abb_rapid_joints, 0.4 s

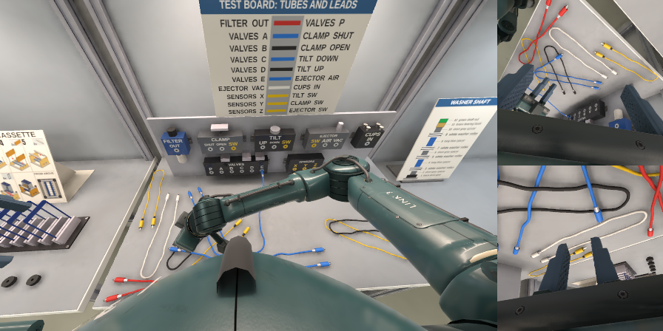R joints 68 3 -101 103 43 -57 41, 327 173 100, 21 51 -84, -94 35 -2, 28. L joints 93 117 -84 122 112 -85 -56, 266 437 283, 19 -33 -92, 88 47 2, 110. Torso joints 500. Base. Head -3 45. Camera 111 -4 591, 71 -4 -71, -5 -100 0
T_ROB_R: MoveAbsJ [68.0,3.1,-101.4,103.1,43.2,-57.5,41.3], vmax, fine, tool0;
T_ROB_R: g_MoveTo 27.8;
T_ROB_L: MoveAbsJ [93.0,116.5,-83.7,122.2,111.7,-84.9,-56.0], vmax, fine, tool0;
T_ROB_L: g_MoveTo 110.0;
Set_torso [500.4];
Set_base [0.0,0.0,0.0];
Set_head [-2.9,45.0];

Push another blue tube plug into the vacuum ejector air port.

T_ROB_R: MoveAbsJ [63.7,-3.1,-105.9,90.6,44.6,-46.3,30.6], vmax, fine, tool0;
T_ROB_L: MoveAbsJ [93.1,116.6,-83.6,122.2,111.8,-85.0,-56.0], vmax, fine, tool0;
Set_torso [499.5];
Set_head [-3.0,44.9];
